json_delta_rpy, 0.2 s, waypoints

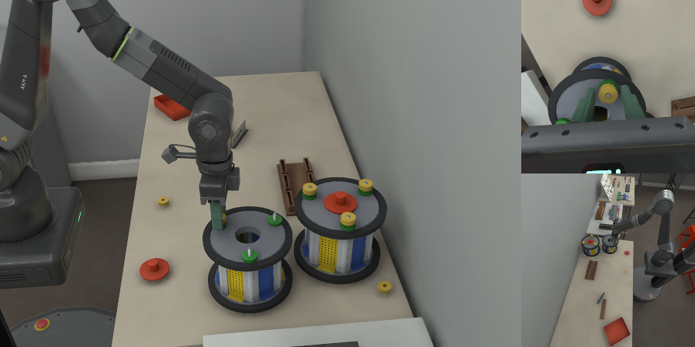R 511 -120 164, 0 1 -100, 14 99 1, 38. Base. Camera 545 -994 903, 5 81 -59, 100 -7 -2

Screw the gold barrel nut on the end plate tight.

{"arm": {"position": {"x": 0.1, "y": 0.7, "z": -0.3}, "rotation": {"roll": 0.0, "pitch": 0.0, "yaw": 27.0}}}
